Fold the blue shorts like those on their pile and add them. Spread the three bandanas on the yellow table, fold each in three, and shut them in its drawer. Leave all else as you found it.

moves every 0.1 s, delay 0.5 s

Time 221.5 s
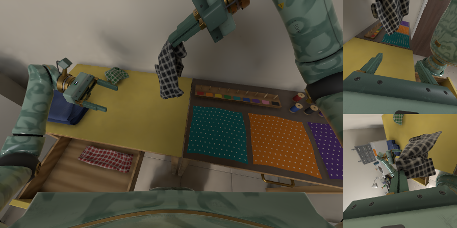C558 R501543330423564503564577497002e593553300 L447594325592534483482500402090e397592264 E500558

hold
hold
hold
hold
hold
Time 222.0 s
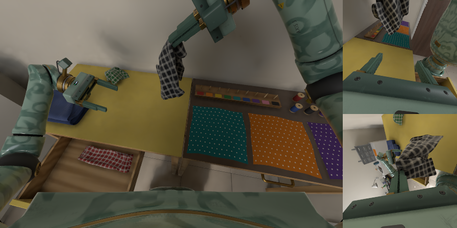C558 R501543330423564503564577497002e593553300 L447594325592534483482500402090e397592264 E500558

hold
hold
hold
hold
hold
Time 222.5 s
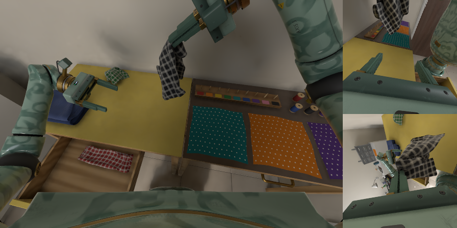C558 R501543330423564503564577497002e593553300 L447594325592534483482500402090e397592264 E500558

hold
hold
hold
R495501499 L497500501499499502497
R489504499 L493500502498498504500
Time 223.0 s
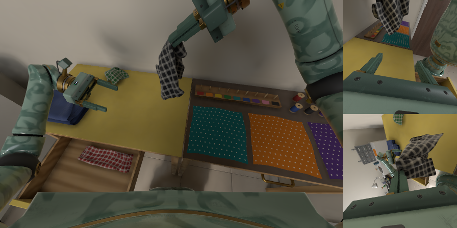C558 R501543330423564503564577497002e593553300 L447594325592534483482500402090e397592264 E500558

R484506500 L490499502498498505500
R481508500 L489499503497497505495
R479511500 L489500503497496506500
R477513500 L488500503496496507496
R476514500 L487500504496496508500
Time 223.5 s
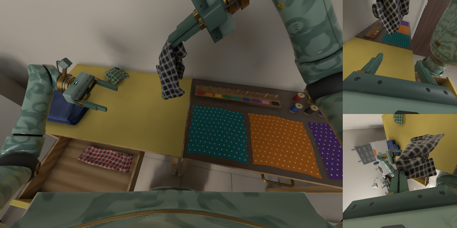C558 R500544330423564503564577497002e593553301 L447594326592535483483499402087e397591264 E500558

R475516500 L486501505496496509496
R476519500e480515500 L485501505495495509500
R477521500e480517499 L485501504495495510495
R478522500 L486500504495494510500
R480523501 L486501504494494511494
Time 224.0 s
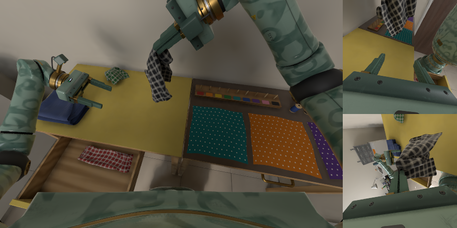C558 R490549330423564503564577497002e585555303 L441594327589544486489492401078e392587265 E500558

R482522500 L487501505494494511500
R484522501 L488501505494494512495
R486521500 L489501504494493512500
R489519500 L490501503494493512494
R491515500 L492501503493493513500e498490507
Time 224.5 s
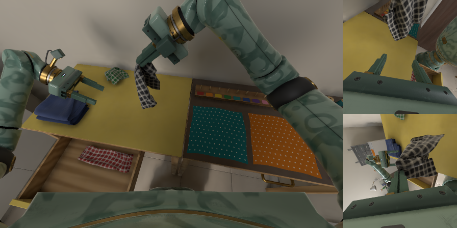C558 R477560330423564503564577497002e575563303 L434594330581558490500482402069e387581266 E500558

R495513500 L495501503493493513496
R503514499 L497501503495493512500
R511516498 L498502503496492512500
R515516498 L500503503497490512500
R516516498e512514490 L501504503498489511495
